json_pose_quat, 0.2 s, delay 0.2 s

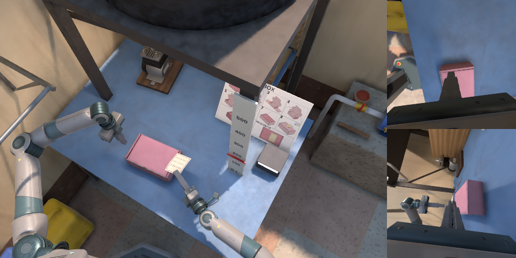R 567 -74 153, 57 81 -14, -8 -11 -99, 0. L 627 224 160, -1 -13 -99, 100 -8 0, 0. Base. Camera 191 -400 1548, 39 22 -89, 36 -93 -7
{"right": {"position": [0.567, -0.074, 0.153], "rotation": [0.626, -0.718, 0.228, -0.201], "gripper": 0.000}, "left": {"position": [0.627, 0.224, 0.160], "rotation": [0.045, 0.732, 0.678, -0.048], "gripper": 0.000}, "base": [0.000, 0.000, 0.000]}

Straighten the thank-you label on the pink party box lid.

{"right": {"position": [0.573, -0.038, 0.153], "rotation": [0.639, -0.708, 0.222, -0.202]}, "left": {"position": [0.627, 0.224, 0.159]}}
